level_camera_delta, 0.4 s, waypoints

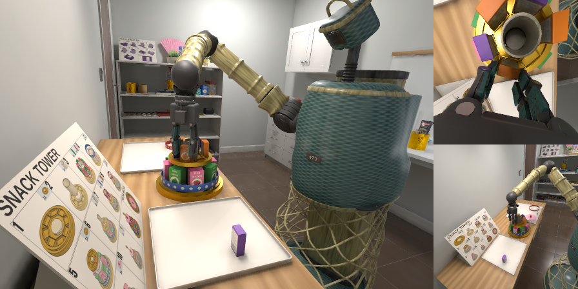R -93 236 728, 0 100 0, 98 0 -20, 41. Camera 400, 1 29 96, 100 -5 0

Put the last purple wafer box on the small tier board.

R499490500
